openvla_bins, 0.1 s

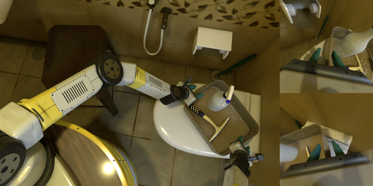R 501 244 1123, 48 -21 85, 52 85 -9, 46. L 294 -8 1196, 63 -6 77, 53 76 -37, 46. Camera 1215, 0 -28 -96

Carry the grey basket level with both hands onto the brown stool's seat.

128 128 128 128 128 128 15 128 128 128 128 128 128 14
